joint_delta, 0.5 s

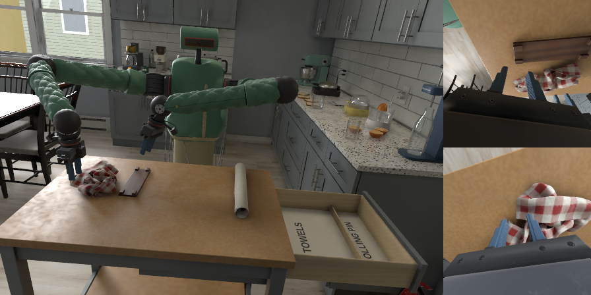R joints 116 62 -125 102 -79 79 -47, 752 -451 922, -5 1 -100, -99 13 5, 40. L joints 104 15 -101 112 99 -59 161, 592 -215 962, -2 -32 -95, 92 -38 11, 40. Torso joints 588. Base. Camera 1784 -22 1473, -92 10 -37, 8 99 8

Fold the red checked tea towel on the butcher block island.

R500498500501500500502500 L526301472385522397519500 B500500500
